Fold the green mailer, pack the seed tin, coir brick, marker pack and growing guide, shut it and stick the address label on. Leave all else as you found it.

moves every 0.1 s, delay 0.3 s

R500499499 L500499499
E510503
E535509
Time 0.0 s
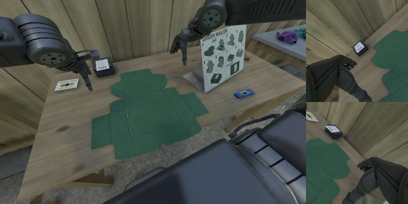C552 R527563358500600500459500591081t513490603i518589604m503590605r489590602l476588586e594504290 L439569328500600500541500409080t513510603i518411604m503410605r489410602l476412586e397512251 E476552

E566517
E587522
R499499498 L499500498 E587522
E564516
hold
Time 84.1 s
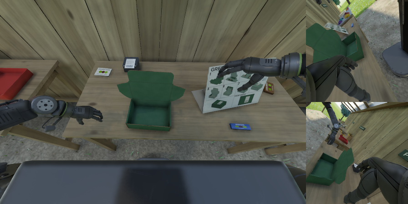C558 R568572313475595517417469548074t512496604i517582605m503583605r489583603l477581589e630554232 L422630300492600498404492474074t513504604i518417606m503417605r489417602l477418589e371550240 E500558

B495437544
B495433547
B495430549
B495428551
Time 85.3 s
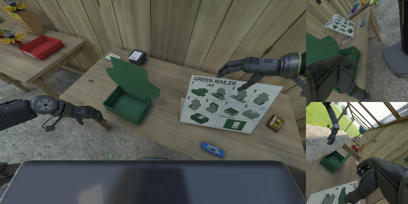C558 R567572314474595517417469547074t512496604i517582605m503583605r489583603l477581589e629554232 L422630300492600498404492474074t513504604i518417606m503417605r489417602l477418589e370550240 E500558

B495438544
B495442541
B495446538
B496451534
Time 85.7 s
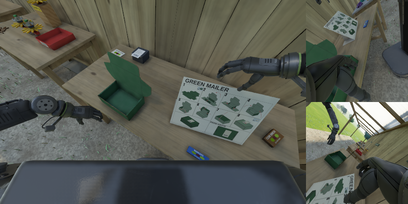C558 R567572314474595517418469547074t512496604i517582605m503583605r489583603l477581589e629554232 L422630300492600498404491474074t513504604i518417606m503417605r489417602l477418589e370550240 E500558

B496457530
B497463526
B497469522
B497476518
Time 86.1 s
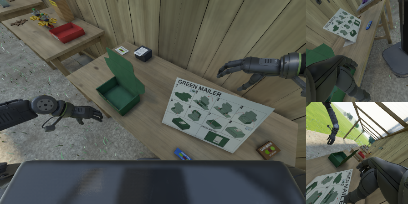C558 R567572314474595517418469547074t512496604i517582605m503583605r489583603l477581589e628554232 L422630300492600498404491474074t513504604i518417606m503417605r489417602l477418589e370550240 E500558

B498483513
B499489508
hold
hold
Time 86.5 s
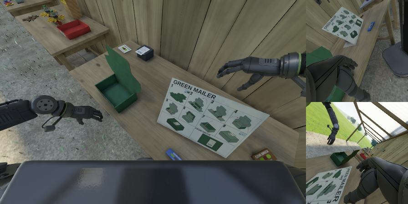C558 R567572314474595517418469548074t512496604i517582605m503583605r489583603l477581589e628554232 L422630300492600498404491474074t513504604i518417606m503417605r489417602l477418589e369550240 E500558

hold
hold
hold
hold
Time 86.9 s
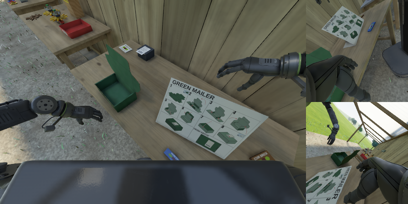C558 R567572314474595517418469547074t512496604i517582605m503583605r489583603l477581589e628554232 L422630300492600498404491474074t513504604i518417606m503417605r489417602l477418589e369550240 E500558

hold
R500500499
hold
hold
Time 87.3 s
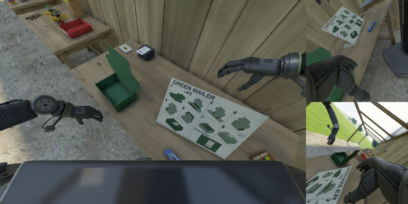C558 R567572313474595517418469548074t512496604i517582605m503583605r489583603l477581589e629554232 L422630300492600498404492474074t513504604i518417606m503417605r489417602l477418589e370550240 E500558

hold
R502499499500501499500
R509499502501503492500t501495500i500505500m500505500r500506500l499506497
R520498505502505485500t501494499i500506499m500506500r500507500
R539498511502506483500i500505499
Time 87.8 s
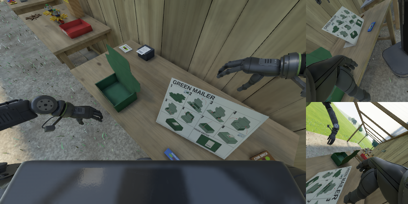C558 R567572313474595517418469548074t512496604i517582605m503583605r489583603l477581589e629554232 L422630300492600498404492474074t513504604i518417606m503417605r489417602l477418589e370550240 E500558

R557498516502505487500
R571499520501504490500l500501499
R577500521501503492500
R578505521500503492500
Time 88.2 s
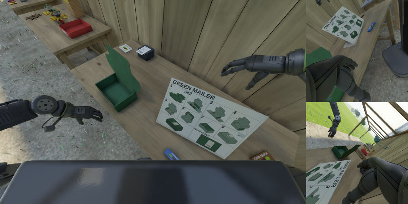C558 R575572316489597519416480551081t513490603i518588604m503588605r489590603l476587586e629553232 L422630300492600498404492474074t513504604i518417606m503417605r489417602l477418589e370550240 E500558

R575514521501504492500
R564531518501504493500
R553549514501503493500
R542564511500503494500
